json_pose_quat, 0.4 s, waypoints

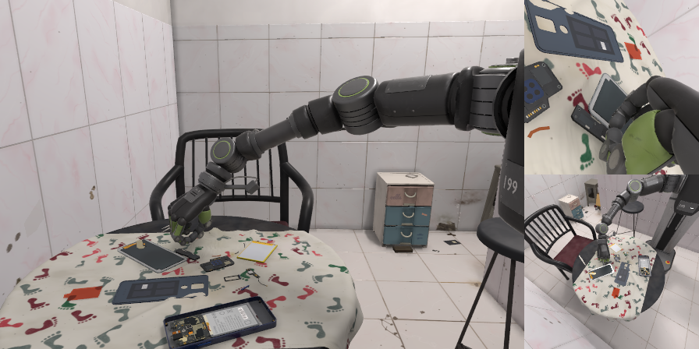R 612 -323 25, 11 -11 -99, 71 71 0, 0, tips 19 45 96, 22 59 96, 6 50 69, -12 46 62, -26 44 57. Camera 399 429 383, 6 -96 -26, -100 -6 -1
{"arm": {"position": [0.612, -0.323, 0.025], "rotation": [0.073, 0.382, 0.921, -0.029], "gripper": 0.000, "thumb": [0.019, 0.045, 0.096], "index": [0.022, 0.059, 0.096], "middle": [0.006, 0.050, 0.069], "ring": [-0.012, 0.046, 0.062], "little": [-0.026, 0.044, 0.057]}}

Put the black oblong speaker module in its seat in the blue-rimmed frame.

{"arm": {"position": [0.616, -0.315, 0.013], "rotation": [0.065, 0.368, 0.927, -0.025], "gripper": 0.013, "thumb": [0.019, 0.031, 0.097], "index": [0.020, 0.070, 0.098], "middle": [0.006, 0.050, 0.070], "ring": [-0.012, 0.046, 0.064], "little": [-0.026, 0.044, 0.058]}}
